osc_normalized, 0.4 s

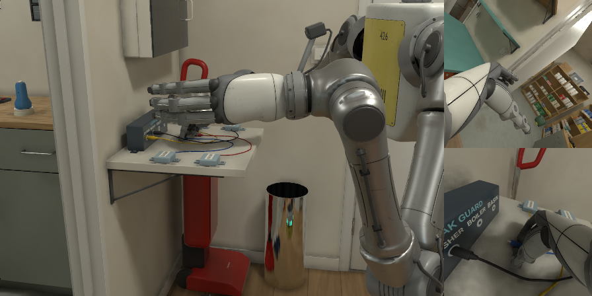R 577 -658 3, 37 -13 -92, -31 -95 1, 12, tips 17 31 122, 18 71 123, 7 47 80, -11 43 71. L 546 324 365, 70 -70 -9, -71 -71 2, 104, tips 9 10 133, 25 -112 135, 6 -113 135, -11 -113 131. Base. Camera 542 1024 489, -6 -95 -30, -100 7 -1

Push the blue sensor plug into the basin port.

[0.000, 0.000, 0.000, 0.000, 0.000, 0.000, 1.00, 0.002, 0.078, -0.023, 0.014, -0.080, -0.034, 0.000, 0.000, -0.023, 0.000, 0.000, -0.019, 0.000, 0.000, 0.000, 0.000, 0.000, 0.000, -1.00, 0.000, 0.000, 0.000, 0.000, 0.000, 0.000, 0.000, 0.000, 0.000, 0.000, 0.000, 0.000, 0.000, 0.000, 0.000]
